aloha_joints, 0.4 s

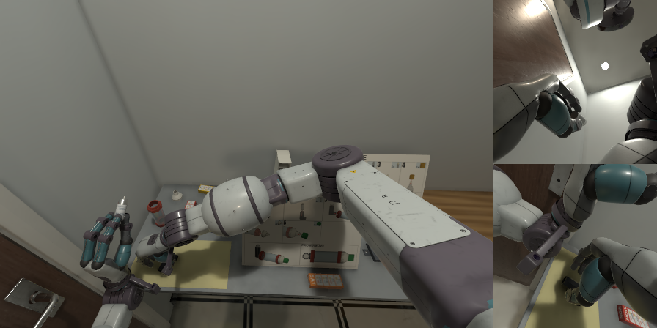R joints 85 9 -110 103 45 -39 36, 433 283 47, 1 1 -100, 21 98 1, 47, tips 21 25 153, 34 92 154, 9 93 155. L joints -10 17 4 109 19 75 16, 432 318 305, 77 -18 61, 56 -26 -79, 12, tips 22 -39 153, 34 -73 154, 9 -72 155. Torso joints 550. Base. Camera 138 -4 737, 76 -3 -65, -5 -100 0
[-0.170, 0.305, 0.063, 1.909, 0.329, 1.308, 0.275, 0.10, 0.022, -0.039, 0.153, 0.034, -0.073, 0.154, 0.009, -0.072, 0.155, 1.478, 0.156, -1.929, 1.805, 0.789, -0.684, 0.633, 0.39, 0.021, 0.025, 0.153, 0.034, 0.092, 0.154, 0.009, 0.093, 0.155, 0.550, 0.000, 0.000, 0.000]

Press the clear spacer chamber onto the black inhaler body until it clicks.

[-0.170, 0.305, 0.062, 1.907, 0.328, 1.308, 0.275, 0.00, 0.022, -0.049, 0.150, 0.033, -0.068, 0.153, 0.009, -0.067, 0.153, 1.447, 0.146, -1.958, 1.763, 0.756, -0.648, 0.637, 0.29, 0.021, 0.031, 0.153, 0.034, 0.084, 0.154, 0.009, 0.085, 0.155, 0.551, 0.000, 0.000, 0.000]
